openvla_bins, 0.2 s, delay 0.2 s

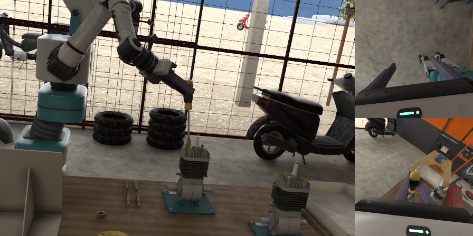R 33 -93 1328, 69 45 57, 63 3 -78, 29. L -247 -305 1995, -14 96 24, 17 26 -95, 128. Base. Camera 638, 14 -96 -24

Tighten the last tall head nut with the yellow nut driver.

128 129 128 128 128 127 39 128 128 128 128 128 128 255 128 128 128
